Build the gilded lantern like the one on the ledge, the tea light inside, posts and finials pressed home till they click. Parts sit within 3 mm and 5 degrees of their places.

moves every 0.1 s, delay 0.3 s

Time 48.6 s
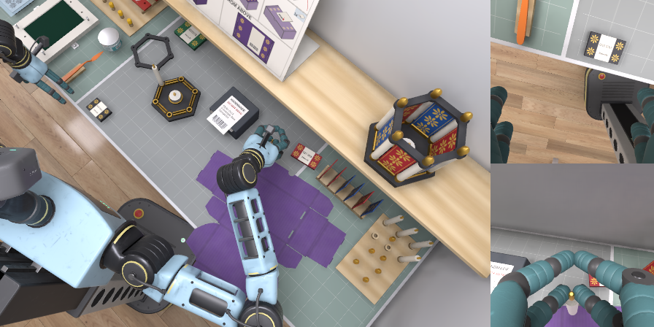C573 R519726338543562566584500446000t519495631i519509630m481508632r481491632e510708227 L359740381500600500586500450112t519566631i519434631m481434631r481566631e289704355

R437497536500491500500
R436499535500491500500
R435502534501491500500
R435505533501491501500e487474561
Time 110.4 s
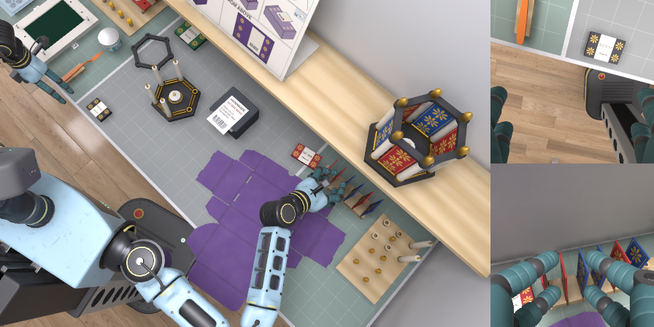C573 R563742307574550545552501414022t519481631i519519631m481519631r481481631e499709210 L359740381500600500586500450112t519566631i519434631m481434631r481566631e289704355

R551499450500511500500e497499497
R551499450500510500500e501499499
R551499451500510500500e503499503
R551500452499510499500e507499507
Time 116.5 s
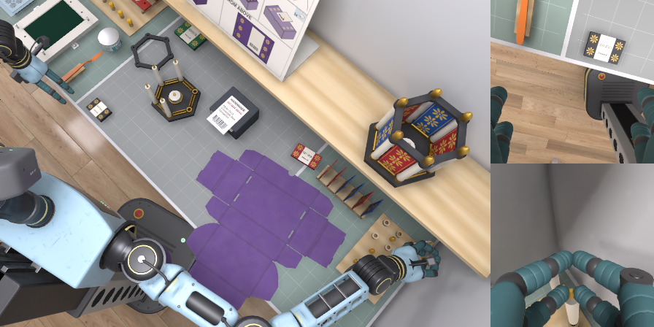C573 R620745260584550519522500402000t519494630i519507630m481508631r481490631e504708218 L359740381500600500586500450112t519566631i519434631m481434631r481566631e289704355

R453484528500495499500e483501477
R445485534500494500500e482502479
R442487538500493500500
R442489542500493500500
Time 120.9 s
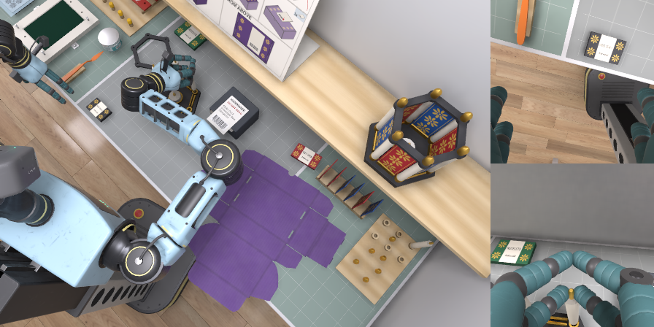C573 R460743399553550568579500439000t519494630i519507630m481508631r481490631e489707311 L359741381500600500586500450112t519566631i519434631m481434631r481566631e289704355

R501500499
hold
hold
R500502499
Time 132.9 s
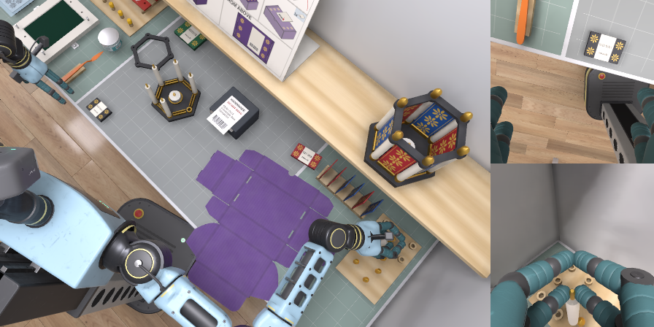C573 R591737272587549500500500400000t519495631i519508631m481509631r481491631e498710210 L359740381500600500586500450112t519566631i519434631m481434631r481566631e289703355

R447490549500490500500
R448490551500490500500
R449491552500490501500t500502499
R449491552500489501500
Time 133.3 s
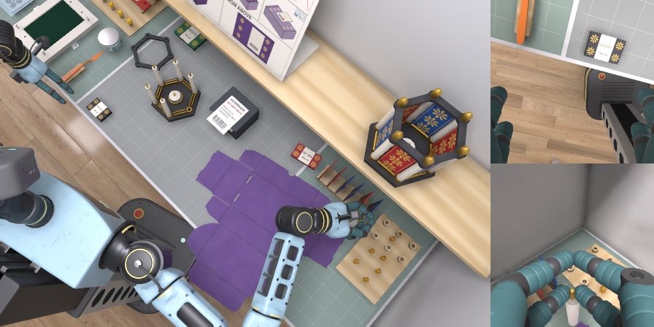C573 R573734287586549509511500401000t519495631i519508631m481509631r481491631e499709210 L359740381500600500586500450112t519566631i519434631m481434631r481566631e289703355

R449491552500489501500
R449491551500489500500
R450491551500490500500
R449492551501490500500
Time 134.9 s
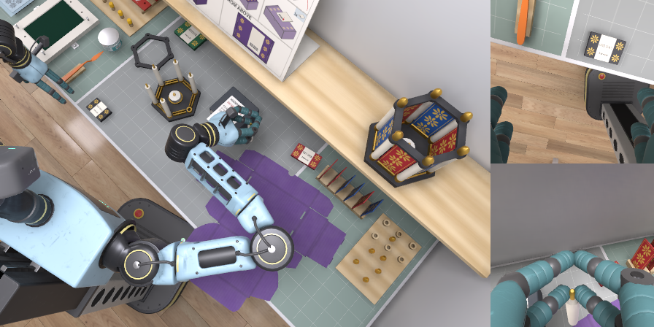C573 R504724348573550546554499416000t519495631i519508631m481509631r481491631e515700266 L359740381500600500586500450112t519566631i519434631m481434631r481566631e289703355

R438507533500488500500e467472549
R441512535500488501500e466482546
R446518538501487501500
R452526540501487501500
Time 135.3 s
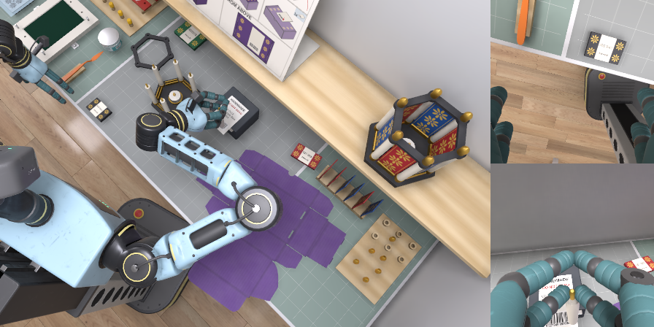C573 R483724359567550555563499423000t519495631i519508631m481509631r481491631e508691285 L359740382500600500586500450112t519566631i519434631m481434631r481566631e289703355

R462534540500487501500
R472538534500489501500
R483535524
R491526514501496500500
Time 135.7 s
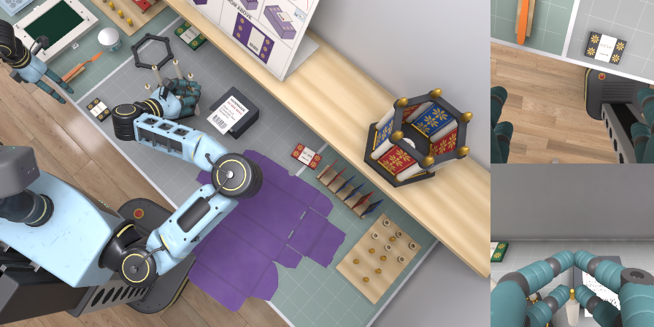C573 R462731373558550564574499433000t519495631i519508631m481509631r481491631e494688303 L358741382500600500586500450112t519566631i519434631m481434631r481566631e289703355

R497516505
R499507501
R500502499
hold
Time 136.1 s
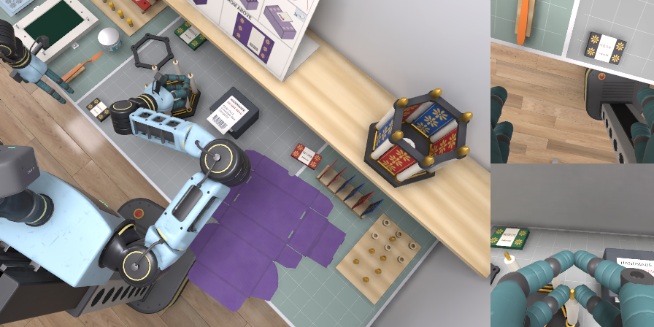C573 R456741382553550568579499439000t519495631i519508631m481509631r481491631e491693308 L359741382500600500586500450112t519566631i519434631m481434631r481566631e289704355

hold
hold
hold
R502499498
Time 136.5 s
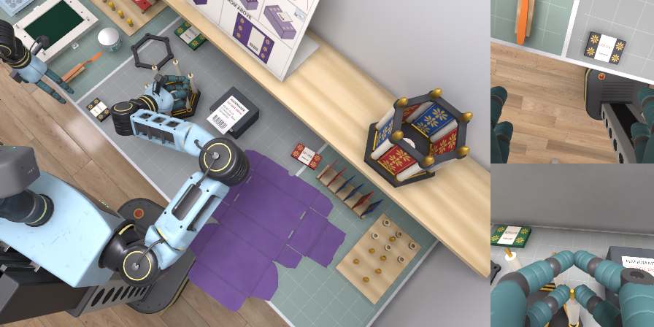C573 R456743382553550569579500439000t519495631i519508631m481509631r481491631e491694308 L359741382500600500586500450112t519566631i519434631m481434631r481566631e289704355

R503499497
hold
hold
hold
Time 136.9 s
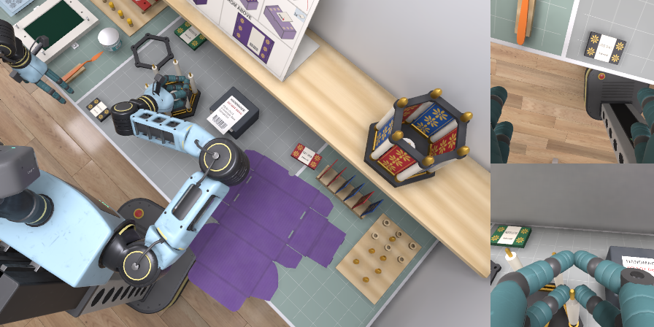C573 R456743382553550569579500439000t519495631i519508631m481509631r481491631e491694308 L359741382500600500586500450112t519566631i519434631m481434631r481566631e289704355

hold
hold
R500500499
R500501499
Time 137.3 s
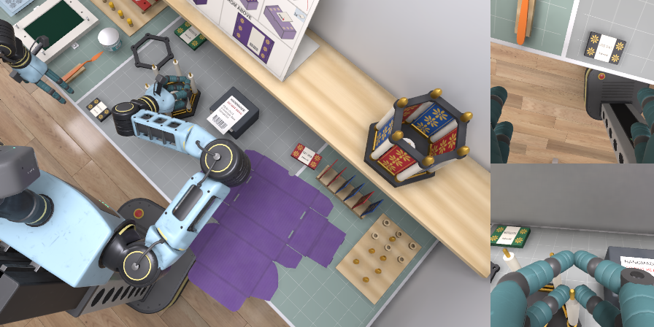C573 R457743382553550569579500439000t519495631i519508631m481509631r481491631e491694308 L359741382500600500586500450112t519566631i519434631m481434631r481566631e289704355

R500504500
R500506500
R500508500
R500508499
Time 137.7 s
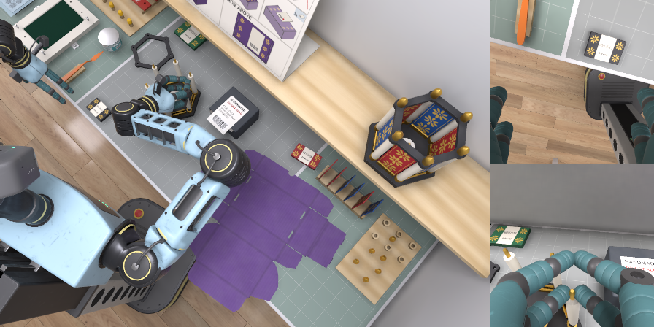C573 R457743382553550569579500439000t519495631i519508631m481509631r481491631e491694308 L359741382500600500586500450112t519566631i519434631m481434631r481566631e289704355

R500508498
R500509498
R500509498
R501509498
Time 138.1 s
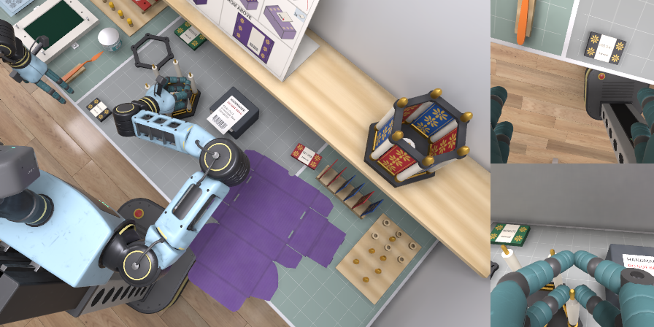C573 R456745382553550569579500439000t519495631i519508631m481509631r481491631e491695308 L359741382500600500586500450112t519566631i519434631m481434631r481566631e289704355

R501510498
R501510498
R501511499i500497498
R501512499r500506498
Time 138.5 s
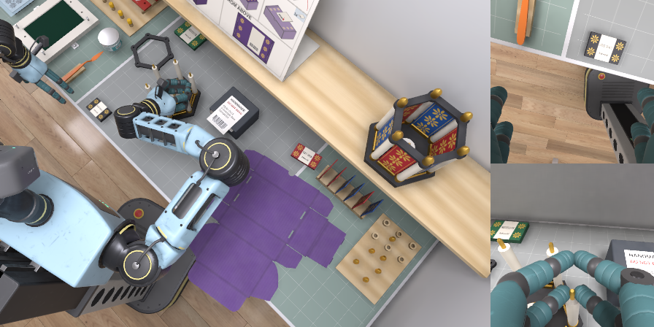C573 R457748382553550569579500439000t519495631i519508631m481509631r481491631e491697309 L359741382500600500586500450112t519566631i519434631m481434631r481566631e289704355

hold
hold
hold
R501505500i500497499
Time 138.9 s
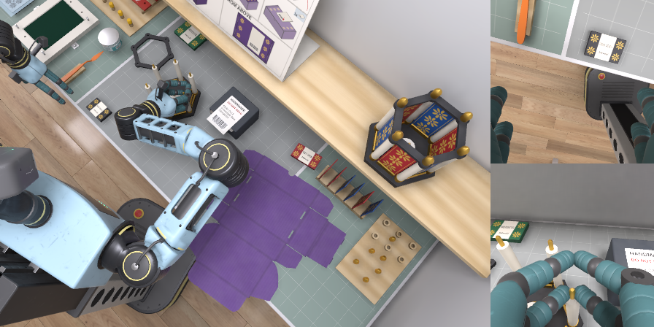C573 R456749382553549569579500439000t519495631i519508630m481509631r481491631e490697309 L358740381500600500586500450112t519566631i519434631m481434631r481566631e289703355

R501500499
R501495499
R501491499
hold
R500492498
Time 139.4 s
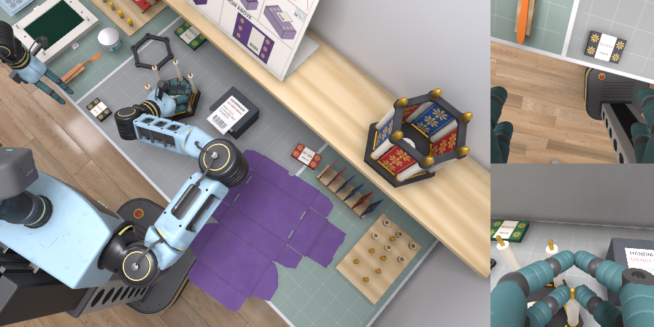C573 R456749382553549569579500439000t519495631i519508630m481509631r481491631e490697309 L358741381500600500586500450112t519566631i519434631m481434631r481566631e289703355

hold
hold
R500498498
hold
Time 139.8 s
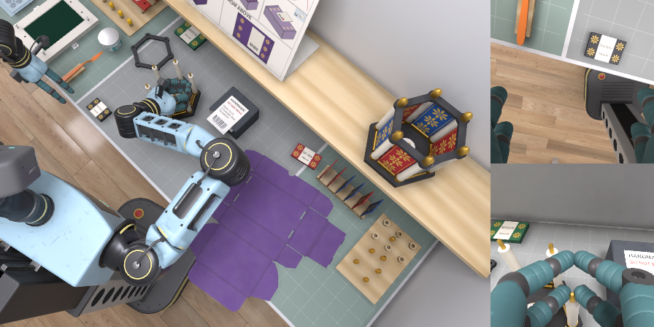C573 R457747382553550569579500439000t519495631i519508630m481509631r481491632e491696309 L359741382500600500586500450112t519566631i519434631m481434631r481566631e289704355

R500498498t500500499i500498499m500496498r500505497
R500497498t500495500i500502500m500500499r500500499
R499492497t500489501i500507501m500505500r500495500
R497486495t500489501i500509501m500507500r500493500
R497477494
R498467495i500504500
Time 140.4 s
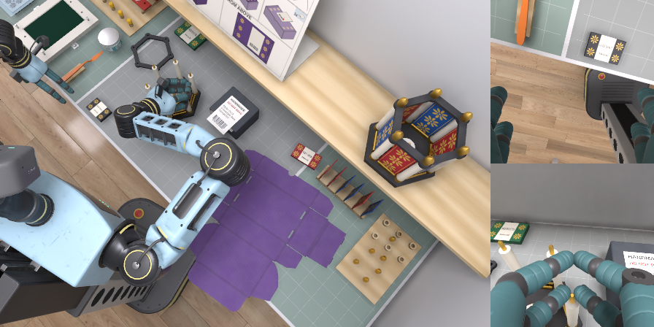C573 R457747382553550569579500439000t519493630i519509630m481510631r481490631e491695308 L359740382500600500586500450112t519566631i519434631m481434631r481566631e289704355

R500460498i500501500
R502456501
R503459502t500501500i500499500
R503467502
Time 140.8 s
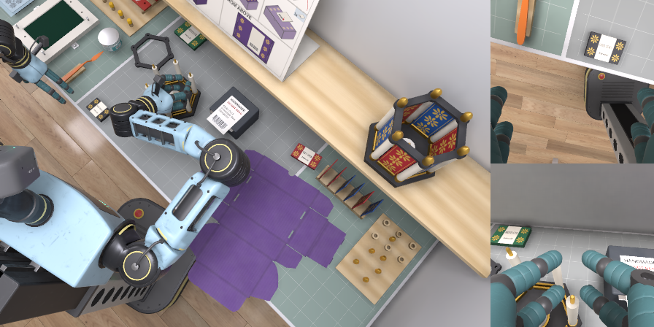C573 R456740381553550569579500439017t519483631i519517631m481515631r481484631e491693307 L359741382500600500586500450112t519566631i519434631m481434631r481566631e289704355

R502478501
R501488500
hold
hold
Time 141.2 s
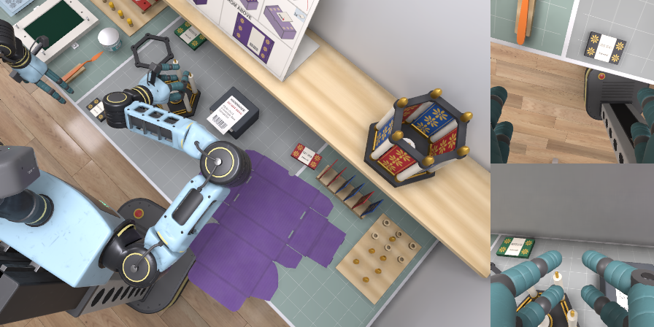C573 R456727382553550569579500439017t519484631i519516631m481516631r481484631e492687305 L359741382500600500586500450112t519566631i519434631m481434631r481566631e289704355

hold
hold
B501504501
B504515503
B509529506
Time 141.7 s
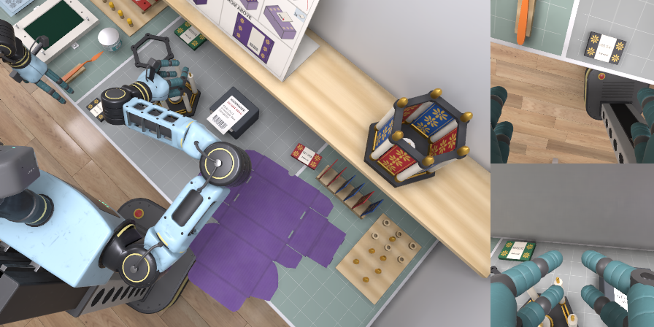C573 R456724382553550569579500439016t519484631i519516631m481516631r481484631e492686304 L359741382500600500586500450112t519566631i519434631m481434631r481566631e289704355

B512540508
B513543509
B511538508
B508526505
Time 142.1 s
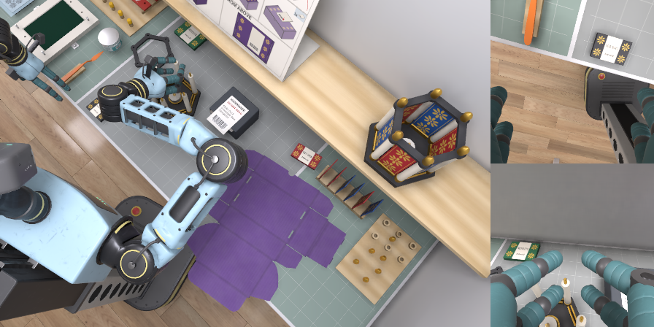C573 R450724388552550570580500440016t519484631i519516631m481516631r481484631e483686314 L352740386499600501587501451112t519566631i519434631m481434631r481566631e280704362

B503511502
hold
hold
hold
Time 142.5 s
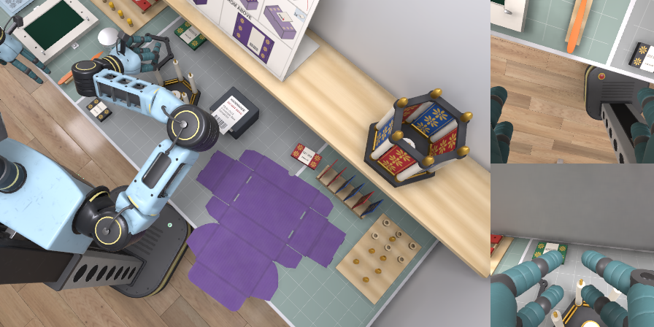C573 R436725402551550570581499441016t519484631i519516631m481516631r481484631e475686324 L338741398501600499588499453112t519566631i519434631m481434631r481566631e271703368

hold
hold
hold
hold
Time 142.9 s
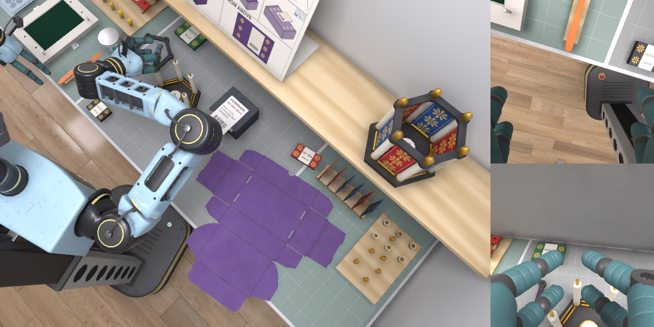C573 R438724400551550570581500441016t519484631i519516631m481516631r481484631e475686324 L340740396500600500588501452112t519566631i519434631m481434631r481566631e271703368

hold
hold
hold
R510501493
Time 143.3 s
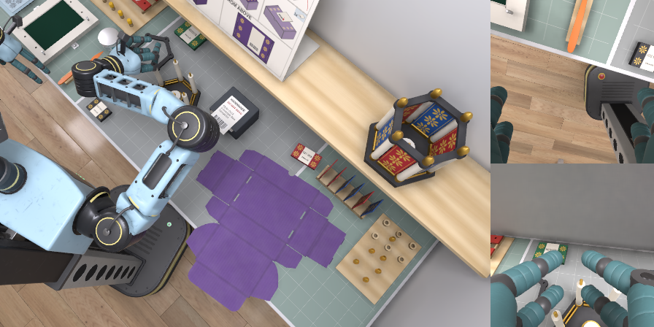C573 R437724400551550570581500442016t519484631i519516631m481516631r481484631e475686324 L339740397500600500588500453112t519566631i519434631m481434631r481566631e271704368

R523503487
R539506478500501501500
R551509472499502501500
R558510468
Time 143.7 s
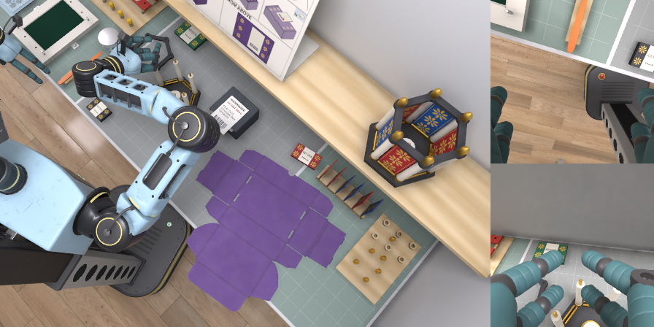C573 R438725400551550570581500442016t519484631i519516631m481516631r481484631e477686322 L339741397500600500588500453112t519566631i519434631m481434631r481566631e271704368

R561511467498502501500
R562511467498502501500
R562511467498503501500
R562512466e524516433
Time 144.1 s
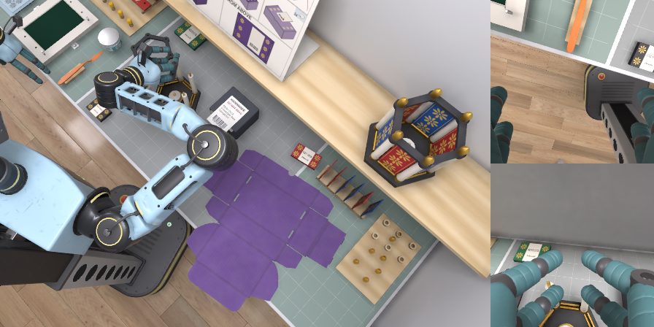C573 R454727392551551570581500441016t519484631i519516631m481516631r481484631e490689307 L339740397500600500588500453112t519566631i519434631m481434631r481566631e271704368

R562512465499503501500e517517432
R562512465
R561512464499503501500
R560512463
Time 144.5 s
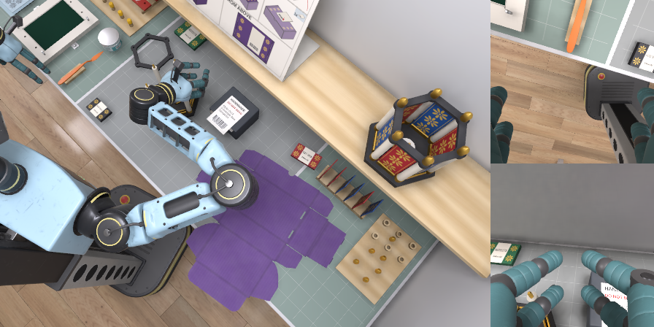C573 R472731382552552568579500439016t519484631i519516631m481516631r481484631e497693291 L339740397500600500588500453112t519566631i519434631m481434631r481566631e271704368

R560512462498503501500
R559512461
R558512459499503501500
R558511458
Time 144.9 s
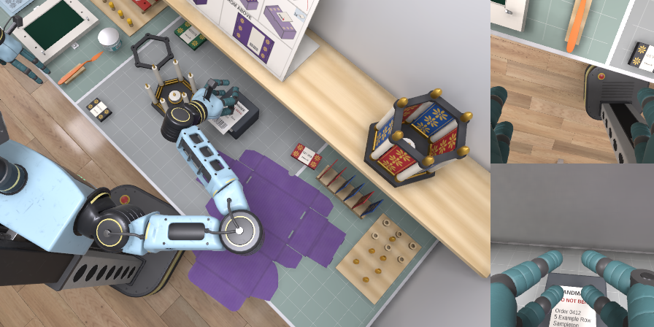C573 R495735370553554566578500437016t519484631i519516631m481516631r481484631e499703262 L339740397500600500588500453112t519566631i519434631m481434631r481566631e271704368

R557510458499502501500
R558509459499502501500e478517461
R558509459498503501500e480515467
R558508460e482513474
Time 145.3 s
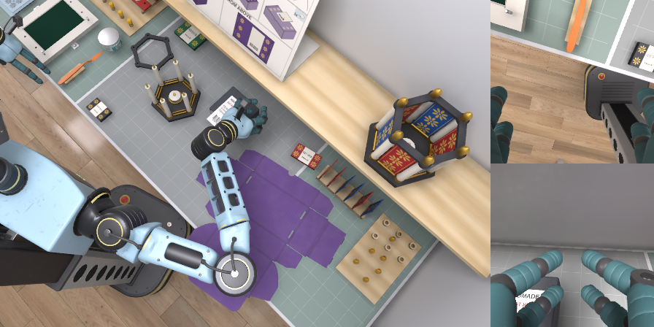C573 R512739358554555564576500435016t519484631i519516631m481516631r481484631e495708248 L339740397500600500588500453112t519566631i519434631m481434631r481566631e271704368

R559507461499503500500e486510482
R559507461499503500500
R559506462
R557506463499502501500
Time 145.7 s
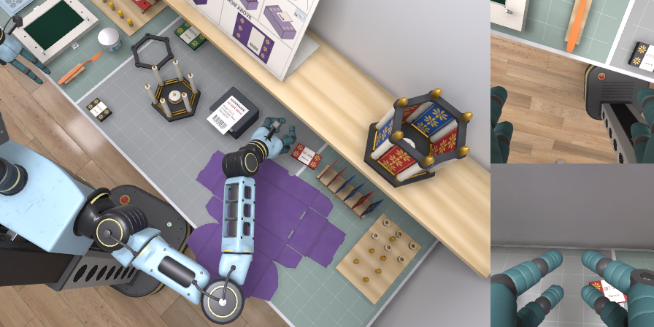C573 R534743344554557561575500434016t519484631i519516631m481516631r481484631e487714234 L339740397500600500588500453112t519566631i519434631m481434631r481566631e271704368

R554506465499502501500
R545504471
R533503478
R519501487
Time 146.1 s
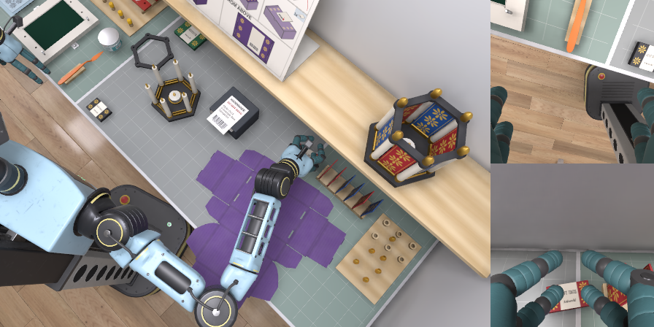C573 R553745331555558560573500432016t519484631i519516631m481516631r481484631e485714232 L339740397500600500588500453112t519566631i519434631m481434631r481566631e271704368

R509500493500501499500
hold
hold
hold
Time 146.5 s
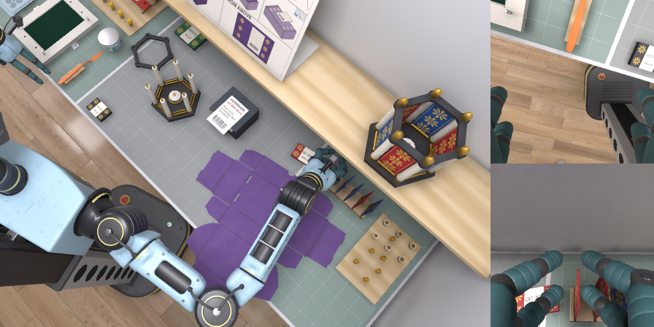C573 R563746325555559559573501431016t519484631i519516631m481516631r481484631e486714232 L339740397500600500588500453112t519566631i519434631m481434631r481566631e271704368

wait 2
R498499500
R497499500
hold
R498499500
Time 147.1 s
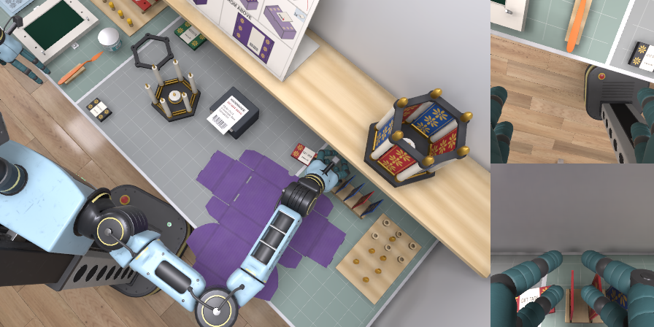C573 R564747324556559559572500431016t519484631i519516631m481516631r481484631e486714232 L339740397500600500588500453112t519566631i519434631m481434631r481566631e271703368

hold
hold
R501507501
R503513503
R503517503e505502507
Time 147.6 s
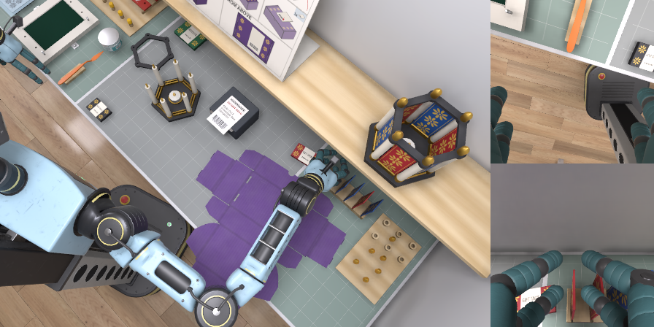C573 R564746325556559559572500431016t519484631i519516631m481516631r481484631e486714232 L339740397500600500588500453112t519566631i519434631m481434631r481566631e271703368

R503516503
R502513501500501500500
R500510501
R499507501
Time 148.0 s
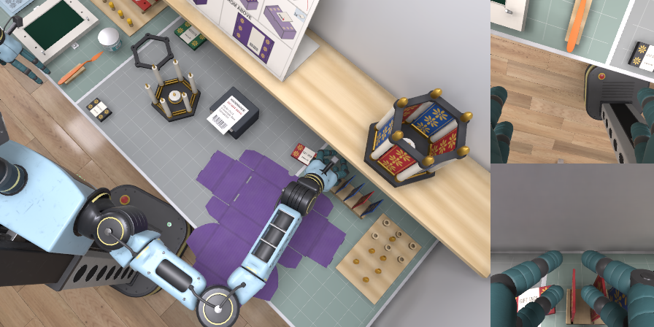C573 R565751326556559559572500431016t519484631i519516631m481516631r481484631e487714234 L339740397500600500588500453112t519566631i519434631m481434631r481566631e271704368

R498504501
hold
R498501500
hold
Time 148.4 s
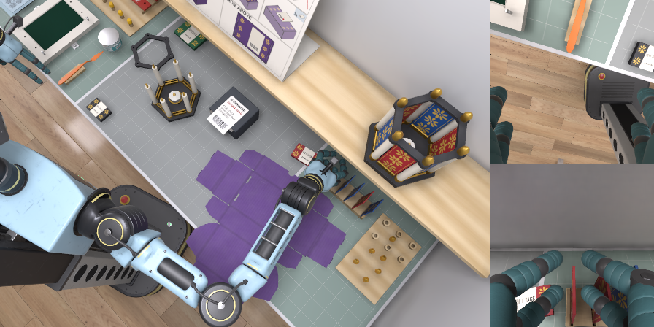C573 R565754326556559558572500430016t519484631i519516631m481516631r481484631e487714234 L339740397500600500588500453112t519566631i519434631m481434631r481566631e271704368

hold
hold
Rm500497501r500503501
Rm500492498r500508498
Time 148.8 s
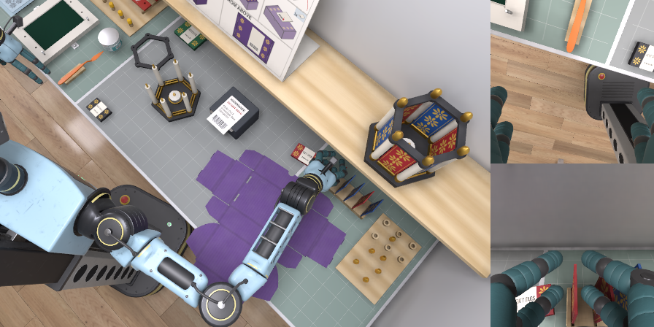C573 R565755326556559558572500430016t519484631i519516631m481516631r481484631e487714234 L339740397500600500588500453112t519566631i519434631m481434631r481566631e271704368

hold
Rm500492497r500508497
Rm500493497r500507497
Rm500493497r500507497
Rm500493497r500507497
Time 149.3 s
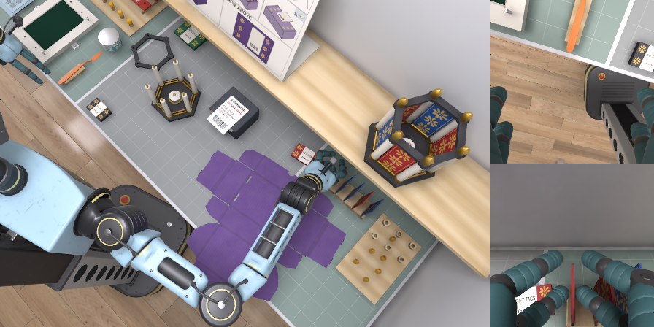C573 R565755326556559558572500430016t519484631i519516631m481510630r481490630e487714234 L339740397500600500588500453112t519566631i519434631m481434631r481566631e271704368

Rm500493497r500507497
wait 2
R499494499
R499490499
R499484499
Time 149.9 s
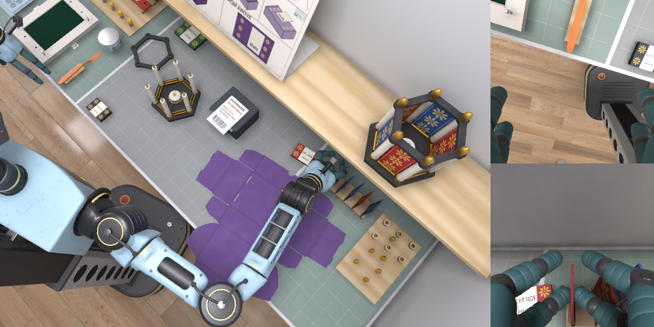C573 R565755326556559558572500430016t519484631i519516631m481507629r481492629e487714234 L339740397500600500588500453112t519566631i519434631m481434631r481566631e271704368

R499482500
R499485500
hold
hold
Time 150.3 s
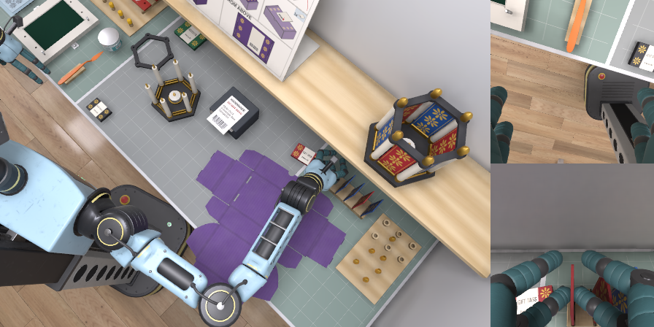C573 R565752326556559558572500430016t519484631i519516631m481507629r481492629e487714234 L339740397500600500588500453112t519566631i519434631m481434631r481566631e271704368

R500499499
hold
hold
R491498491
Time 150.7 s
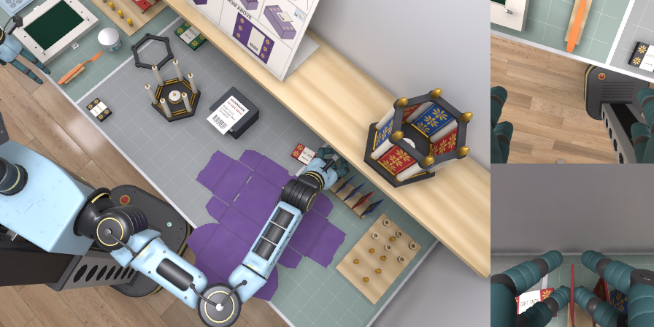C573 R565749326556559558572500430016t519484631i519516631m481507629r481492629e487713234 L339740397500600500588500453112t519566631i519434631m481434631r481566631e271704368

R481496482
R469492472e473513471
R460489471e468514469
R451485487500502500500e473513476
R445483509500505500500e487507490
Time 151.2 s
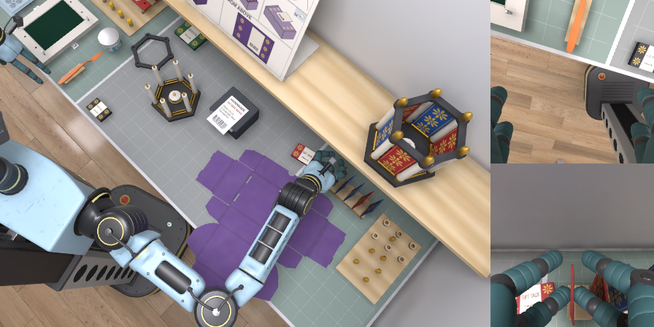C573 R560748322556559558572500430016t519484631i519516631m481507629r481492629e483715229 L339740397500600500588500453112t519566631i519434631m481434631r481566631e271703368

R444484530500507500500e504502505
R445486542500508500500
R447488548500507500500
R448489550500507500500
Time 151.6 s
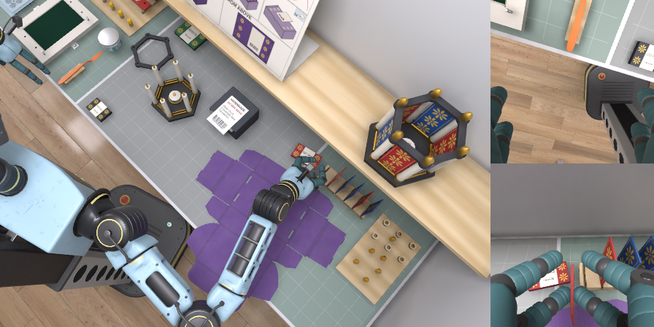C573 R546744320558559556569500428016t519484631i519516631m481507629r481492629e476718223 L339740397500600500588500453112t519566631i519434631m481434631r481566631e271703368

R449488549500507500500
R448485548501507500500
R448479545501506500500
R447473542501506500500
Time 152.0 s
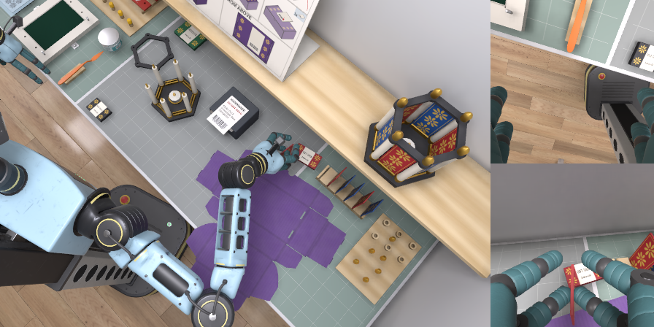C573 R529740336563559550563499422016t519484631i519516631m481507629r481492629e484715230 L339740397500600500588500453112t519566631i519434631m481434631r481566631e271703368

R448468538500506500500
R448465537500506500500e516464572
R447467537500506500500e507460576
R446470538500506500500e498459579
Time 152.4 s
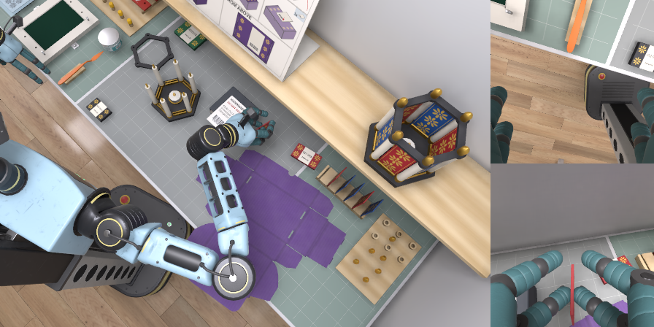C573 R513733351567559546557500418016t519484631i519516631m481507629r481492629e496707249 L339740397500600500588500453112t519566631i519434631m481434631r481566631e271703368

R445474540500506500500e489461580
R444478541500506500500
R444481542500506500500e471467577
R443483543500506500500e461462571
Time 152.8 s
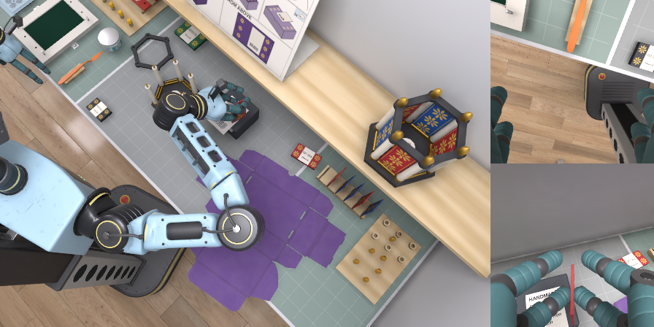C573 R493722365570559540550500413016t519484631i519516631m481507629r481492629e499692280 L339740397500600500588500453112t519566631i519434631m481434631r481566631e271703368

R443484543500506500500e450456563
R444485543501506500500e440455556
R444487543501506500500e433458549
R445488543501506500500e430470546
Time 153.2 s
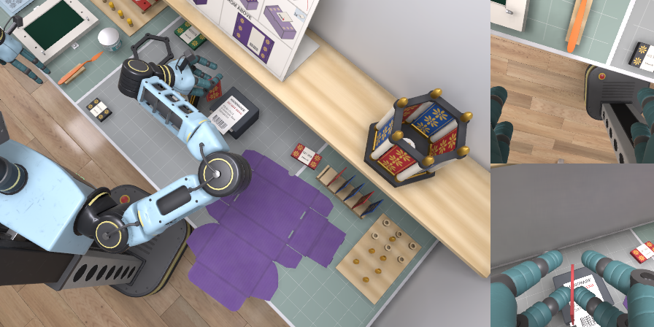C573 R475716379573559534543499410016t519484631i519516631m481507629r481492629e487679304 L339740397500600500588500453112t519566631i519434631m481434631r481566631e271703368

R444491544501506500500e430485545
R445494544501506500500e427495542
R447501542501506500500e428507540
R451507539501506500500
